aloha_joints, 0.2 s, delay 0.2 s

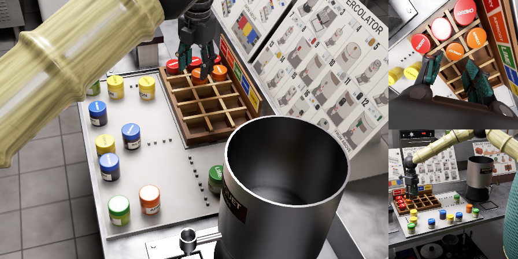R joints 115 -1 42 72 -45 -59 29, 853 120 108, 1 0 -100, 35 -94 0, 54. Torso joints 599. Camera 232 -666 842, 45 56 -69, 80 -60 2
[2.011, -0.023, 0.738, 1.259, -0.782, -1.023, 0.499, 0.48, 0.599]

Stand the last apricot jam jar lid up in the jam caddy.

[2.128, 0.050, 0.677, 1.518, -0.780, -0.904, 0.664, 0.48, 0.599]
